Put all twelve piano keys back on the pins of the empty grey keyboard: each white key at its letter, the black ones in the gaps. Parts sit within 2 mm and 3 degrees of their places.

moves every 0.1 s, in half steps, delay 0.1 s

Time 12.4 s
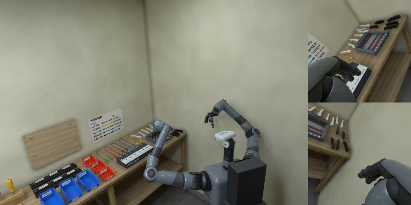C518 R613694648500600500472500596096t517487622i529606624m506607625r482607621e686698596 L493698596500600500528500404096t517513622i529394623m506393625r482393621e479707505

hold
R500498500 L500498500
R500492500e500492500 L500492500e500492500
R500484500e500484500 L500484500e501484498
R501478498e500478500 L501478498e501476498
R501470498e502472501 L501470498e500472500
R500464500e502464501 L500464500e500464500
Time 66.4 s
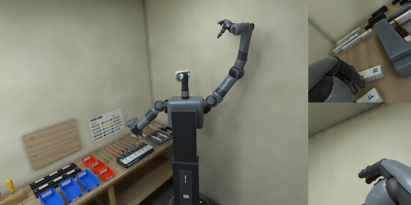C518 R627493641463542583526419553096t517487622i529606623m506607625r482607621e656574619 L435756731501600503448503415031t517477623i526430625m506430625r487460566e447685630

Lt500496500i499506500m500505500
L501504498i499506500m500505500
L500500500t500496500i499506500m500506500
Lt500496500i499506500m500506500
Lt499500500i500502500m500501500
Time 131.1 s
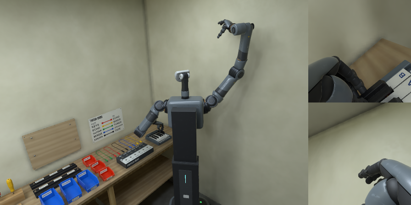C518 R627493641463542583526419553096t517487622i529606623m506607625r482607621e656574619 L498745731509599505423511437005t516464624i525442625m506443625r487458557e453692630

L500516500
L500514500
L500512500
L500508500
hold
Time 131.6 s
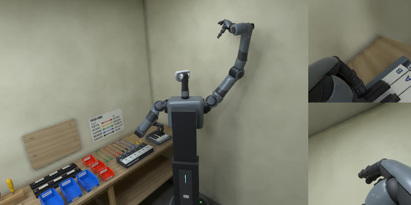C518 R627493641463542583526419553096t517487622i529606623m506607625r482607621e656574619 L498748731509599506423511437005t516464624i525442625m506443625r487458557e454692630

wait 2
L500498500t501490497i500505498m500505498
Lt500501500i500501500m500501500
L499496502i500499500m500499500
L501494503t500501500i500498500m500498500
L502482501t500501500i500497500m500497500
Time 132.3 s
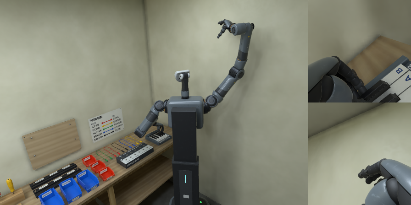C518 R627493641463542583526419553096t517487622i529606623m506607625r482607621e656574619 L498748732509599505423511437008t516466624i525441625m506442625r487458557e454692630

L500466500500502500500t500502500i500497500m500497500
L497446497t500508500i501492500m500492500r500501504
L489432490i501494500r500502506
L469436473r500501507e483476469
L449450457t501502500r500500506e485472451
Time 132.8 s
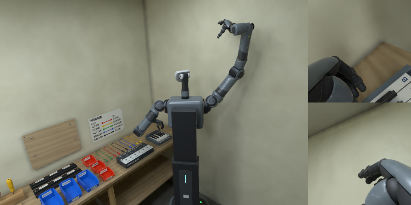C518 R627493641463542583526419553096t517487622i529606623m506607625r482607621e656574619 L497735730509599506423511437023t516473624i525433625m506434625r487460561e450688627

L436474447r500500504
L431490443
L432498445
L438500452r500500501
L451500463
